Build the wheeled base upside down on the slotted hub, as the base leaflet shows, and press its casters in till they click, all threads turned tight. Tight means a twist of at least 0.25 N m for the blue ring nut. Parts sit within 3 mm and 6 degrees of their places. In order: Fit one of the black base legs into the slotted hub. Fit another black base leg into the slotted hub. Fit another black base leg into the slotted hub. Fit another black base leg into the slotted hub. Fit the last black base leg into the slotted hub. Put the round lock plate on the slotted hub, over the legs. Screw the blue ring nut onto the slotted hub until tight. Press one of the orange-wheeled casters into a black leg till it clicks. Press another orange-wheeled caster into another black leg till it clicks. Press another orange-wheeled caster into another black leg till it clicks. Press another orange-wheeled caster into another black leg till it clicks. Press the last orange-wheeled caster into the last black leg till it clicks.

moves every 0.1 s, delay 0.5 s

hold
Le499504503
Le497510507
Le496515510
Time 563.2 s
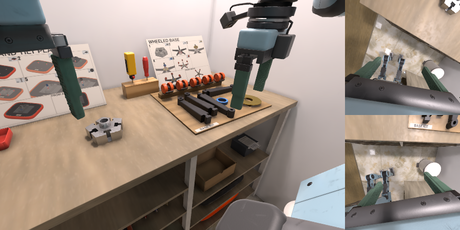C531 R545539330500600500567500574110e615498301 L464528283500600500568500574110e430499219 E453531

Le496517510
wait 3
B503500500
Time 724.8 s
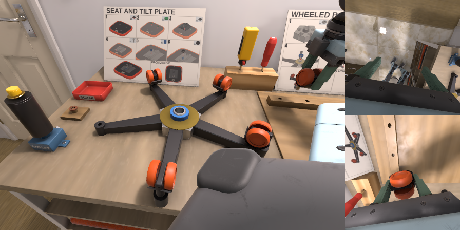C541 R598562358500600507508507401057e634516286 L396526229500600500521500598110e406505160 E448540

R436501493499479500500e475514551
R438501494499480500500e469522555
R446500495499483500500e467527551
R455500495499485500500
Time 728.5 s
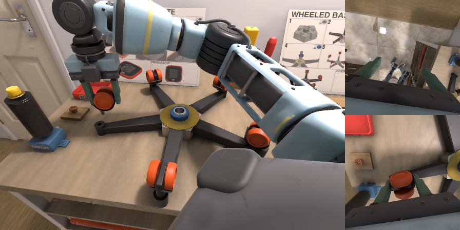C541 R457570342500600500599500512057e533533346 L396526229500600500521500598110e406505160 E448540

R499502494
R499502495499500500500
R499501495
R499501495
R499502494
R499502494
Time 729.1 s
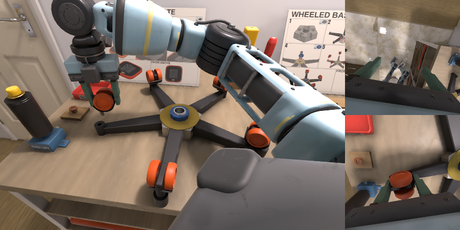C541 R457570341500600500599500513057e532533346 L396526229500600500521500598110e406505160 E448540

R499502494
R499502495
R499502495
R499502496
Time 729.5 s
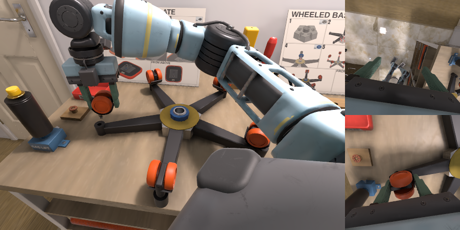C541 R457571339500600499599500513057e532534346 L396526229500600500521500598110e406505160 E448540

R499502497
R500503499
R500505500
R500506501
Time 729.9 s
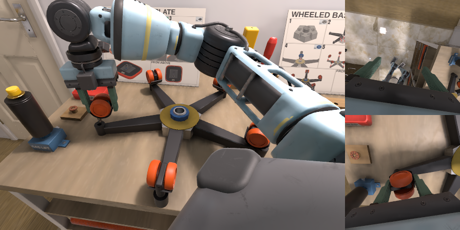C541 R456572336500600500599500513057e532534346 L396526229500600500521500598110e406505160 E448540

R500505500
R500505500
R501505500
R500505501
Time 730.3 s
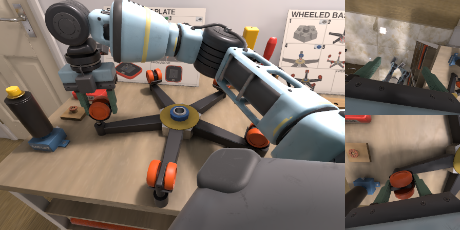C541 R456573335500600499599500513057e531535346 L396526229500600500521500598110e406505160 E448540

R500506502
R500505502
R500504501
R500504500
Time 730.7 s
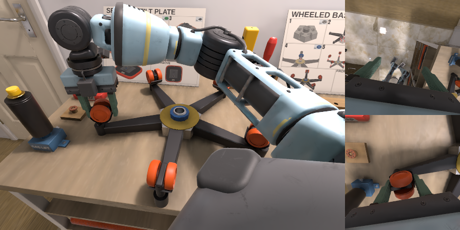C541 R456576335500600499599500513057e532536346 L396526229500600500521500598110e406505160 E448540

R500506500
R500508500
R500510500e500500500
R501513500
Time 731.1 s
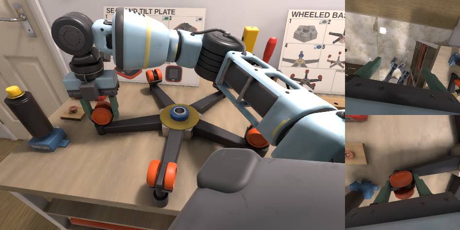C541 R456578336500600499599500513057e532537346 L396526229500600500521500598110e406505160 E448540

R501515500
R501517500
R500519500
R500522500
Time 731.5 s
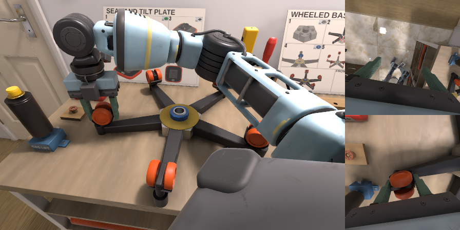C541 R455578336498600500599502513057e532537347 L396526229500600500521500598110e406506160 E448540

R499501501500500500500
R500501501499500498500
hold
hold
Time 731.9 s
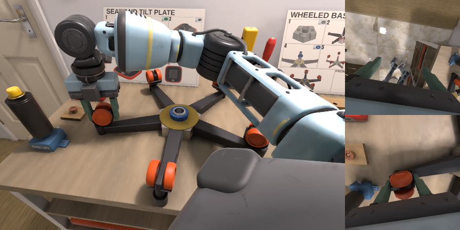C541 R455579336498600500599502513057e532537347 L396526229500600500521500598110e406506161 E448540

hold
hold
R501499499
R501498499500500498500
